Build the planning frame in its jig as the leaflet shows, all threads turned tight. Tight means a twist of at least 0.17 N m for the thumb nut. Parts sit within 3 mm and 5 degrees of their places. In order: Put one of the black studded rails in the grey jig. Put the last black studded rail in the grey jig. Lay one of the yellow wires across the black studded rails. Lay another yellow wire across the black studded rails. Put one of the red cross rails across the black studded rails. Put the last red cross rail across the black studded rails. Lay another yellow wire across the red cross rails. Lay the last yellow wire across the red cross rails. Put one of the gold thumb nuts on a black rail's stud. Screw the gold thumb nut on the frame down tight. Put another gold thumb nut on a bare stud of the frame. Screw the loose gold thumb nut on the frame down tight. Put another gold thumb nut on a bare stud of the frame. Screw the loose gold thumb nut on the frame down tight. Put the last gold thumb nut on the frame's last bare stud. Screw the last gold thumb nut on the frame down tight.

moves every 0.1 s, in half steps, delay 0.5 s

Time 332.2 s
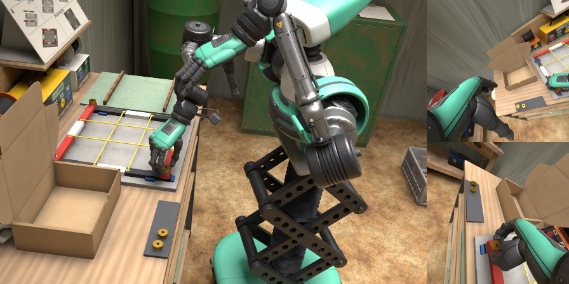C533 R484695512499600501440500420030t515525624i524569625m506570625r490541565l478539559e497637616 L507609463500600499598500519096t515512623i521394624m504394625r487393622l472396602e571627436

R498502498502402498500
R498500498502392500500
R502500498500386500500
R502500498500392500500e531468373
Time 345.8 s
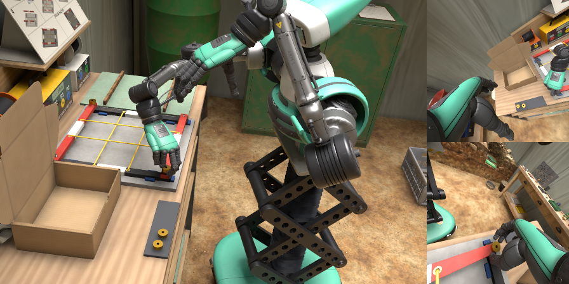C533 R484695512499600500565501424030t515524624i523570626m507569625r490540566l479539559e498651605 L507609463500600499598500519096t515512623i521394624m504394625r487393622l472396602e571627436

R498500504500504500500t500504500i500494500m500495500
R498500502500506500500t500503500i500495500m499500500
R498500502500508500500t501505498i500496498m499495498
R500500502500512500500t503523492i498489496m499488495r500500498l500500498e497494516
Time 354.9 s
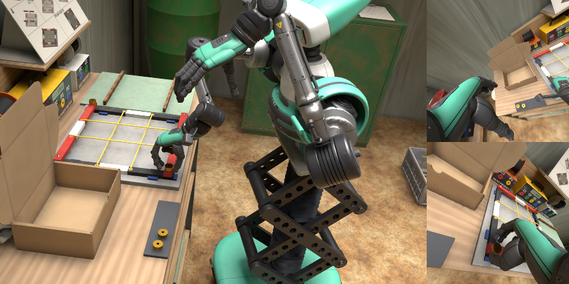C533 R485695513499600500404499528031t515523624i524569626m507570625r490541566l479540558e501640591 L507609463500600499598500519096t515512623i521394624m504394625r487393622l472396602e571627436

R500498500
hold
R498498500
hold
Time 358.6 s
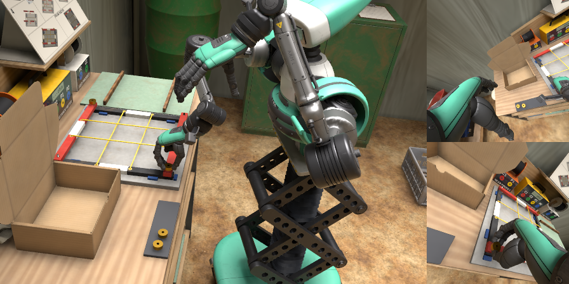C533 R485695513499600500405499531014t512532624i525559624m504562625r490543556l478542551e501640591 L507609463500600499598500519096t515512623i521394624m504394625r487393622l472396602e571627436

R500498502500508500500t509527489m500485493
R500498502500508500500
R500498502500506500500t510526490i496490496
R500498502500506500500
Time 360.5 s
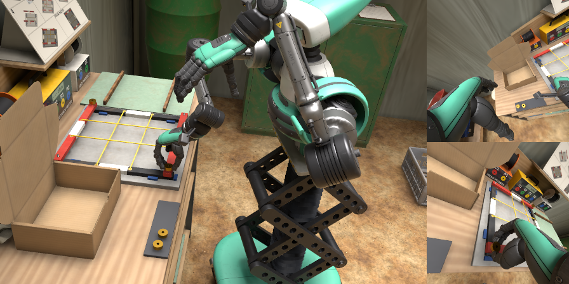C533 R485695513499600500410499543019t511529624i524562625m506565625r490543556l478542551e502641588 L507609463500600499598500519096t515512623i521394624m504394625r487393622l472396602e571627436

Ri500499500r500501503l500500503
Rr500500502l500500502
Rr500500502
Rr500499502
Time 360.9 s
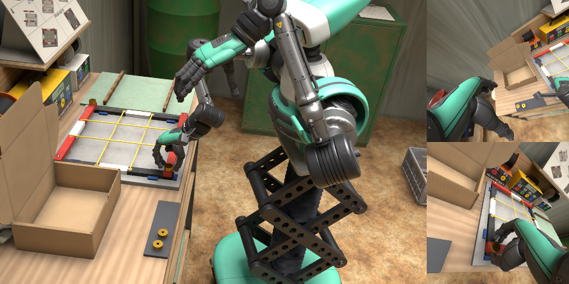C533 R485695513499600500410499544032t513523624i524570625m506570625r490542559l478541554e502641588 L507609463500600499598500519096t515512623i521394624m504394625r487393622l472396602e571627436

R500486500l501500501
R500460502r500499501
R497446514500492500500
R492446531500482500500l500499501e487452547
R489452545500472500500e487434569
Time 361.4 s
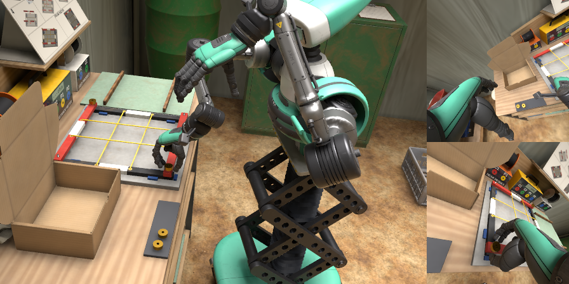C533 R485695513499600500410499544032t515523624i524570625m506570625r490541565l478540558e502641587 L507609463500600499598500519096t515512623i521394624m504394625r487393622l472396602e571627436

R488460553500468500500e492432579
R488466551500470498500e494458579
R491472545500472498500e495480573
R494480531500480500500e498492550
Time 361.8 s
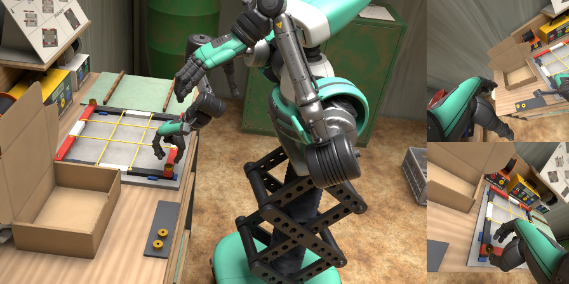C533 R485687515499600500408499540032t515523624i524570625m506570625r490540566l479540559e501638589 L507609463500600499598500519096t515512623i521394624m504394625r487393622l472396602e571627436

R497492514e500496522
R498498502502498500500
hold
hold
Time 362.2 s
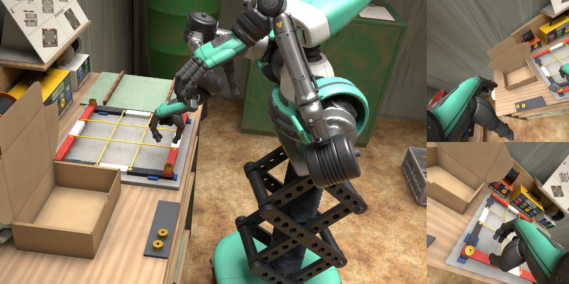C533 R482678526499600499402500518032t515523624i524570625m506570625r490540566l478539560e499626605 L507609463500600499598500519096t515512623i521394624m504394625r487393622l472396602e571627436

B501502504
B504509514
B507518529
B511528544
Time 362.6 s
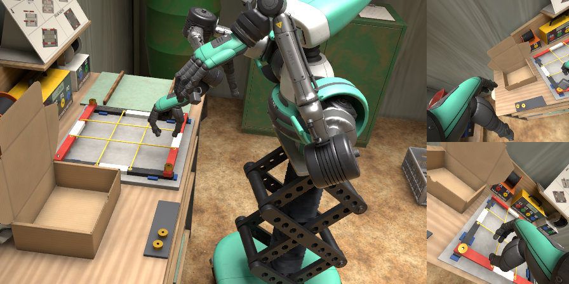C533 R481677529499600500401499511032t515523624i524570625m506570625r490540566l478539560e499624612 L507609463500600499598500519096t515512623i521394624m504394625r487393622l472396602e571627436

B514535557
B515541565
R502500498500500500500 B516544569
B516544570
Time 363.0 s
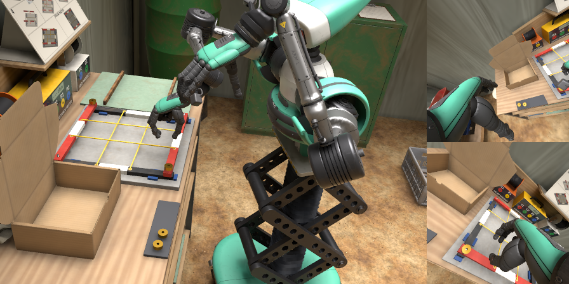C533 R482676524499600500400499509032t515523624i524570625m506570625r490540566l478539560e498624608 L510608460500600499598500521096t515512623i521394624m504394625r487393622l472396602e572627434

B515541568
R502498502 B513537561
B512532551
B509524538
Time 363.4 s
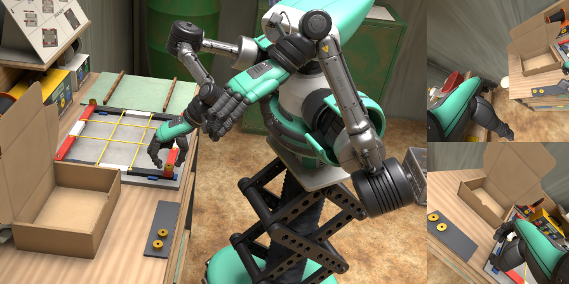C533 R488677487500600500400500491032t515523624i524570625m506570625r490540566l478539560e489624577 L526609428500600499592500538096t515512623i521394624m504394625r487393622l472396602e591627417

B506514523
hold
hold
hold
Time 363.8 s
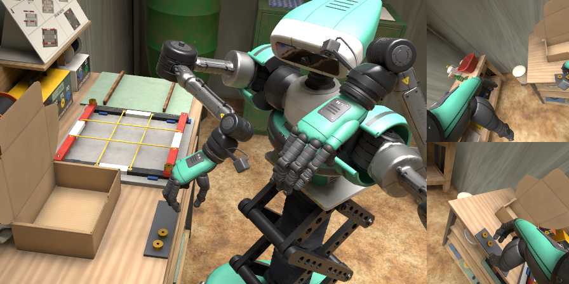C533 R502677449499600500404500472032t515523624i524570625m506570625r490540566l478539560e486624537 L551609399500600500583500556096t515512623i521394624m504394625r487393622l472396602e618627400

hold
hold
hold
hold
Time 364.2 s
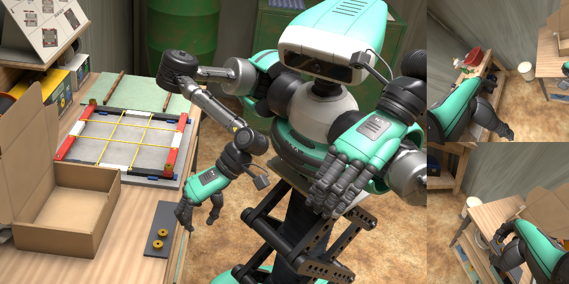C533 R508677439499600500406499466032t515523624i524570625m506570625r490540566l478539560e487624521 L560609391500600500580500560096t515512623i521394624m504394625r487393622l472396602e629627395

hold
hold
hold
R477500518500490500500
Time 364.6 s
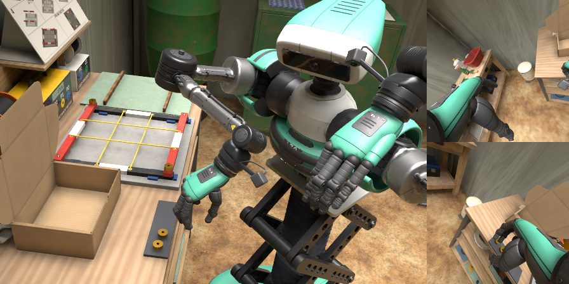C533 R508677439499600500406499466032t515523624i524570625m506570625r490540566l478539560e487624522 L560609392500600499580500560096t515512623i521394624m504394625r487393622l472396602e628627396

R453500538500478500500
R432500553500470500500
R422498562500466500500e464510617
R418498564500464500500e475512622
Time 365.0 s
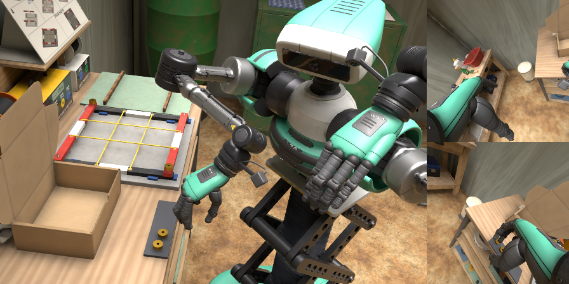C533 R507677440500600500406499466032t515523624i524570625m506570625r490540566l478539560e487624522 L559609392500600499580500560096t515512623i521394624m504394625r487393622l472396602e628627395

R420498562500464500500e485516623
R420500562500464500500
R420500562500462500500
R418498562500462500500
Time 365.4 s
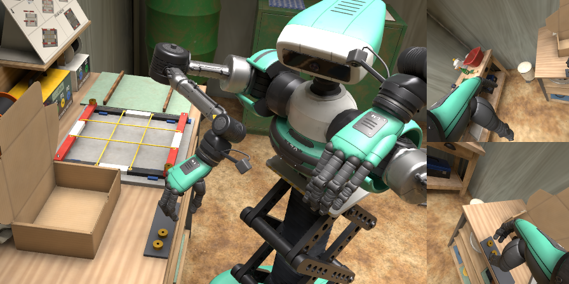C533 R496677448499600500413499451032t515523624i524570625m506570625r490540566l478539560e481626534 L559609392500600499580500560096t515512623i521394624m504394625r487393622l472396602e628627395

R418500564500464500500
R418500564500464500500
R420500562500464500500e520512559
R420500560500462502500e517508543
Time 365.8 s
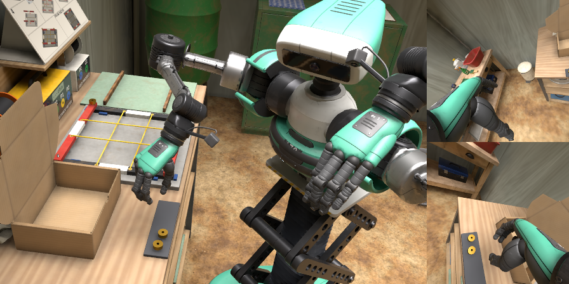C533 R479677461499600500430499429032t515523624i524570625m506570625r490540566l478539560e477630561 L560609392500600499580500560096t515512623i521394624m504394625r487393622l472396602e628627395

R418498562500462502500e512510529
R418500564502462500500e507510518
R420502562500464500500
R428510553500470502500
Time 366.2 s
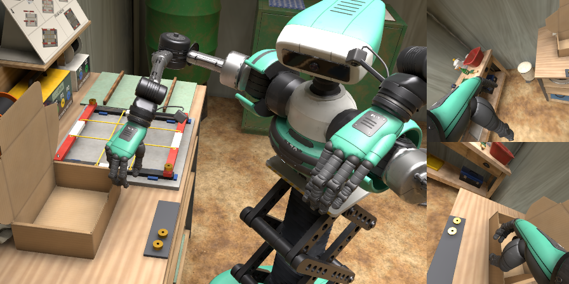C533 R461677475500600499452499412032t515523624i524570625m506570625r490540566l478539560e481635580 L560609392500600499580500560096t515512623i521394624m504394625r487393622l472396602e628627395

R437518545500478502500
R452528532500486500500
R465532521
R481520509502498502500
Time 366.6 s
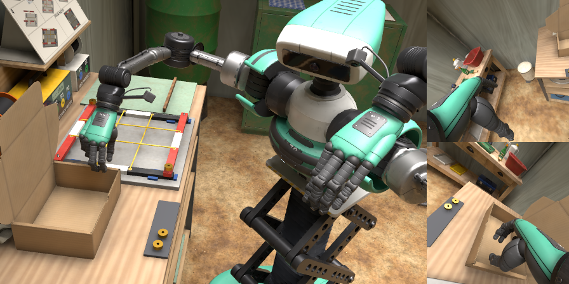C533 R443677489500600500478500403032t515523624i524570625m506570625r490540566l478539560e484637588 L559609392500600499580500560096t515512623i521394624m504394625r487393622l472396602e628627395

R494506502
hold
hold
hold
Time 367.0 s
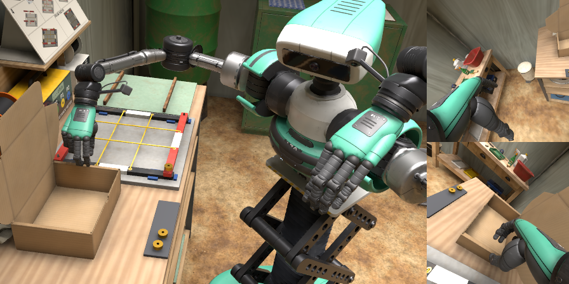C533 R431681497500600499492499400032t515523624i524570625m506570625r490540566l478539560e483640587 L559609392500600499580500560096t515512623i521394624m504394625r487393622l472396602e628627395

hold
R500512500
R502524500
R502530500
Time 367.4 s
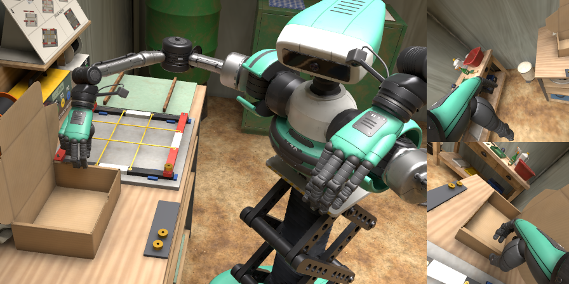C533 R429683498499600500492500400032t515523624i524570625m506570625r490540566l478539560e483640586 L560609392500600499580500560096t515512623i521394624m504394625r487393622l472396602e628627396

R500526500
R500516500
hold
hold
Rt500502500i500498500m500497500
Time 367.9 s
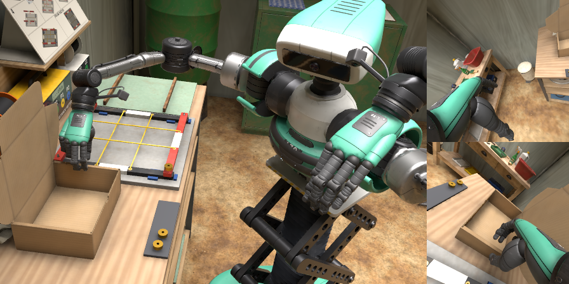C533 R429686498499600500492500400032t515523624i524570625m506570625r490540566l478539560e483641586 L560609392500600499580500560096t515512623i521394624m504394625r487393622l472396602e628627395

Rt500504500i500496500m500495500
Rm500495500
Rt500503500i500496500m500495500
Rt500503500i500496500m500495500
Ri500496500m500495500
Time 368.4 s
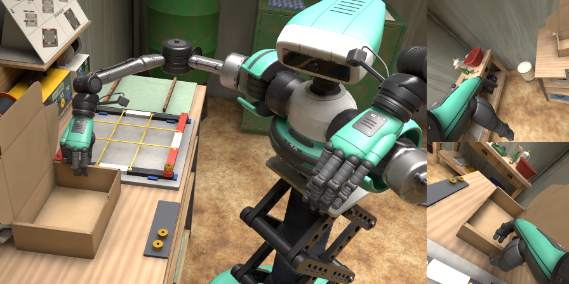C533 R429690498499600500492500400032t515523624i524569625m506570625r490540566l478539560e483642586 L560609392500600499580500560096t515512623i521394624m504394625r487393622l472396602e628627395

Rt500503500i500496500m500495500
Rt500503500i500496500m500495500
Rt500503500i500496500m500495500
Rt500503500i500496500m500495499
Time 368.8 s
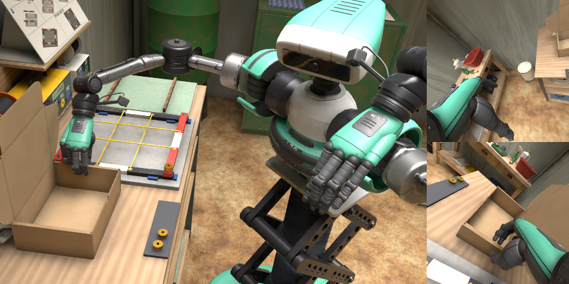C533 R429690498499600500492500400022t515527624i524565625m506564625r490540566l478539560e483642586 L559609392500600499580500560096t515512623i521394624m504394625r487393622l472396602e628627395

Rt500503500i500496500m500500499
Rt500504500i500495500m500501500
Rt500499500i500495500
Rt500501500i500499500
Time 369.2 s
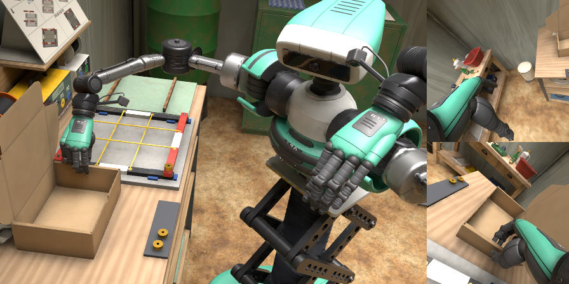C533 R429690498499600500492500400013t515530624i524560625m506558626r490540566l478539560e483642586 L559609392500600499580500560096t515512623i521394624m504394625r487393622l472396602e628627395

Rt500505499i499498499m500498499r500501499l501501499
Rt501508498m500497499r500500497l501501497
Rt501508498i499497499m500496499
Rr500500497l501500497
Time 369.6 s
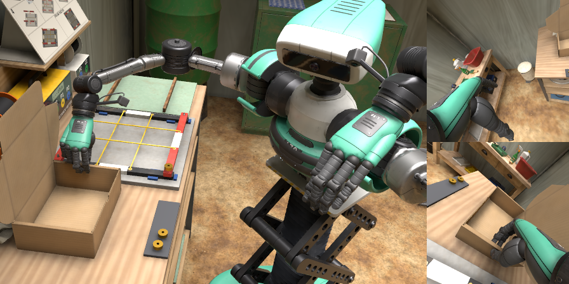C533 R429689498499600500492500400008t515533624i524556626m506557625r490540566l478539560e483642586 L559609392500600499580500560096t515512623i521394624m504394625r487393622l472396602e628627395

Rt500506499i499496499r500500497l500500498
Rl500500498
Rr500500497l500500498
hold
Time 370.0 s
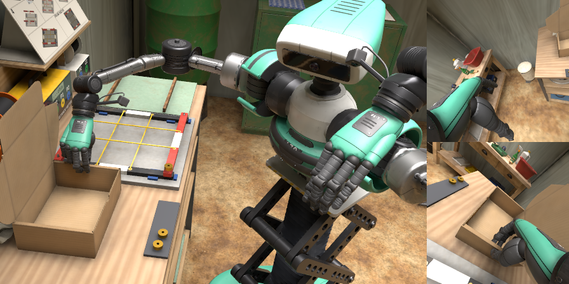C533 R429689498499600500492500400007t515534624i524555626m506556625r490540564l479540558e483642586 L559609392500600499580500560096t515512623i521394624m504394625r487393622l472396602e628627395

hold
R500502500r500501499l500501499
hold
hold
R498502494500496500500r500501499
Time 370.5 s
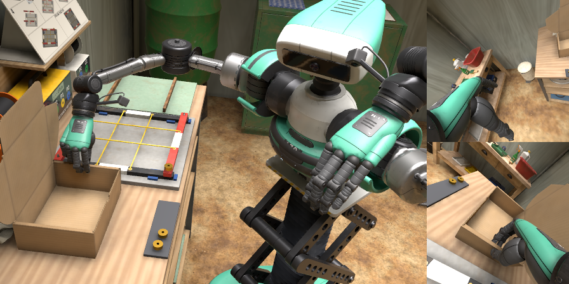C533 R429689498499600500492500400006t515534625i524555626m506555625r490540560l479540554e483642586 L560609392500600499580500560096t515512623i521394624m504394625r487393622l472396602e628627395

R493502486500492500500
R491502483500492500500
R491502483500492500500
R493502482500492500500
R493504482500492500500
R493504482500494500500e490494475
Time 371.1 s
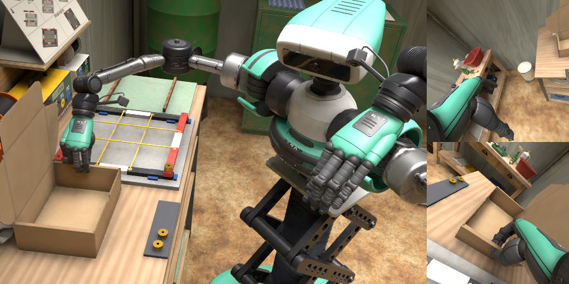C533 R429689497499600500493500400006t515534625i524555626m506555625r490541559l478541553e483642586 L560609392500600499580500560096t515512623i521394624m504394625r487393622l472396602e628627395

R491504485500494500500
R495502490
hold
hold
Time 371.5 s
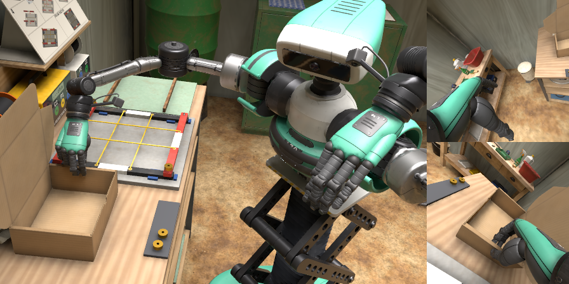C533 R427689494499600500499500400006t515533625i524555626m506555625r490541558l478541553e481643581 L560609392500600499580500560096t515512623i521394624m504394625r487393622l472396602e628627395

R498502496500498500500
R495502492500496500500
R495502490500494500500t500507498m500500499r500501500
R495502490
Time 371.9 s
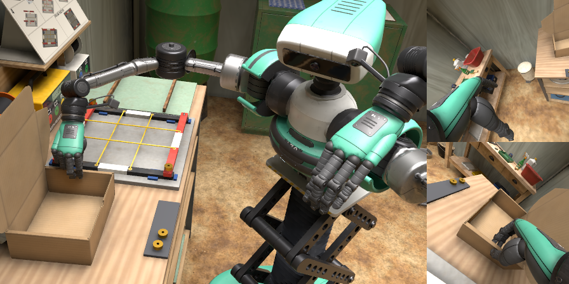C533 R426690491500600500503500400006t515533625i524555626m506554625r490541558l478541553e479642577 L560609392500600499580500560096t515512623i521394624m504394625r487393622l472396602e628627396

R498502494500498500500
R500502496500498500500
hold
hold
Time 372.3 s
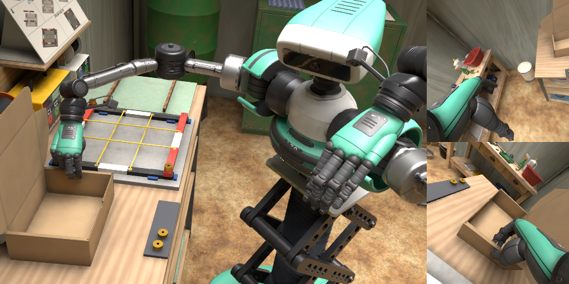C533 R425690490500600500505500400006t516533625i524555626m506554625r490542558l478541553e479642575 L560609392500600499580500560096t515512623i521394624m504394625r487393622l472396602e628627396

R500502500
hold
Rt499505499i500497499
Rt500502499i500499499
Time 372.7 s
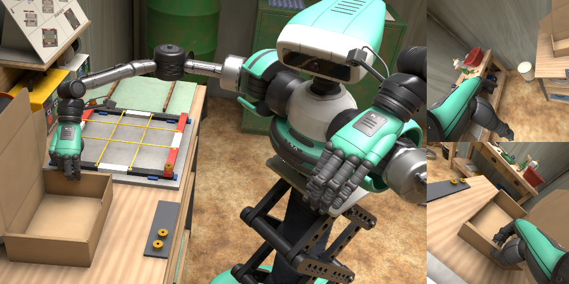C533 R425690489500600500507500400006t516533625i524555626m506555624r490542558l478541553e478642573 L560609392500600499580500560096t515512623i521394624m504394625r487393622l472396602e628627395

Rt500499500i500501500m500501500
Rt500499500m500502500
Rt500498500i500502500m500503500
Rt500498500i500503500m500503500
Rt500495500i500507500m500506501r500500501l500500501
Rt500490500i500513500m500512501r500499504l500499503
Rt500493500r500499504l500499504
Rt500497500r499500503l501499504
Rr500500502l501499503
